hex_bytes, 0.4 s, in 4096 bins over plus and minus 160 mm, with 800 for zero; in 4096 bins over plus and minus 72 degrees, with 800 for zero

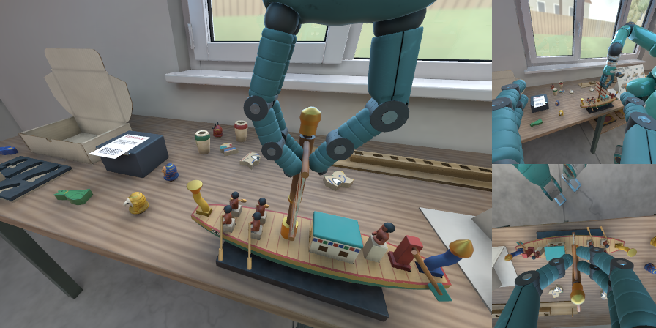R 51 77 135, -1 100 0, -95 -1 30, 3, tips 0 -10 145, 12 11 146, -12 11 147. L -391 -139 -50, 63 11 77, 77 1 -64, 126, tips 0 75 145, 12 -74 147, -12 -74 147. Base. Head -20 33. Camera 294, 0 55 84, 100 0 0

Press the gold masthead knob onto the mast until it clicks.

800800800800800800F238007C681380082980780082D80A800800800800800800000800800800800800800800800800800800800800800
